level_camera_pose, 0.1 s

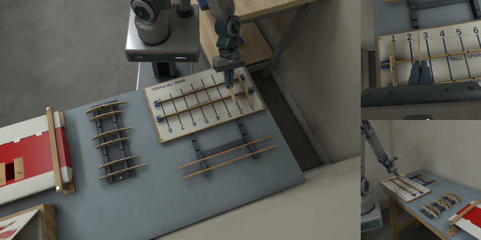R 186 772 459, 14 83 -55, -97 -1 -25, 2. Base. Camera 853, -1 93 37, 100 1 0
R546693365514583445403499475002 B500500500

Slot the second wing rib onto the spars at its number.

R552697367518583447405500468000
